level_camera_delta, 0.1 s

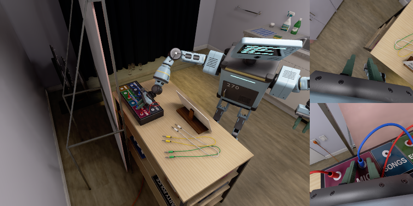R -138 994 1085, -74 64 -22, -30 -1 95, 29. L 761 731 622, -15 97 -21, -82 0 58, 33. Base. Camera 1086, 0 66 75, 100 0 0

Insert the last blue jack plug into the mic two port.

R500501501500500500503 L500500500 B500500500
